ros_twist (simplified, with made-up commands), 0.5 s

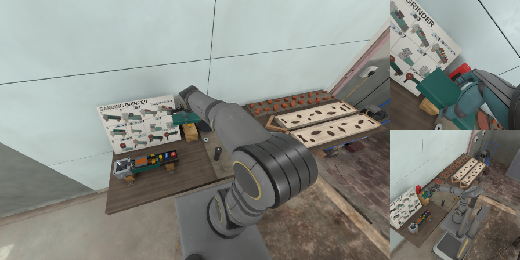R 473 59 231, 0 0 -100, 99 -11 0, 54, tips 13 5 104, 17 72 105, 4 72 105. Base. Camera 14 138 675, 63 -17 -76, -27 -96 0

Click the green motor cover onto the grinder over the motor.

twist: {linear: {x: -0.055, y: 0.214, z: -0.069}, angular: {x: 0.00, y: -0.01, z: 0.07}}
gripper: {position: 0.039}
thumb: {thumb_x: 0.000, thumb_y: 0.000, thumb_z: 0.000}
index: {index_x: 0.000, index_y: 0.000, index_z: 0.000}
middle: {middle_x: 0.000, middle_y: 0.000, middle_z: 0.000}
cmd_vel: {linear: {x: 0.000, y: 0.000}, angular: {z: 0.000}}
